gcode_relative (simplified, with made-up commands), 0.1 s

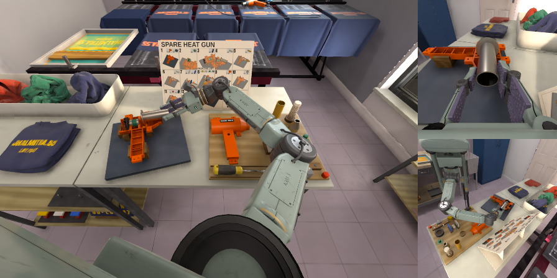R 654 365 86, -55 78 -31, 82 58 1, 37. Base. Head 20 50. Camera 228 26 535, 60 22 -77, 34 -94 0

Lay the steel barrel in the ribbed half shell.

G91 G1 X0.7 Y-0.7 Z-3.2 A0.0 B0.0 C0.0 S31.8
